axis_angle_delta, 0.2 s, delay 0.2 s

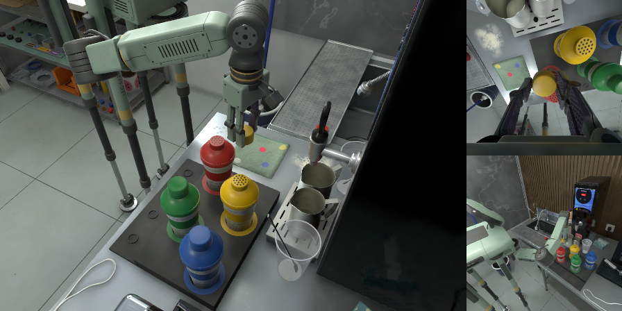R 649 -184 1043, -1 1 -100, -9 -100 -1, 43. Base. Camera 980 -653 1578, -42 54 -73, 79 61 0

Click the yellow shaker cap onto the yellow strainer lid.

position: 1.4 -7.6 0.0; rotation: -0.83 -0.54 -0.17 0.6; gripper: 3.4
base: 0.0 0.0 0.0
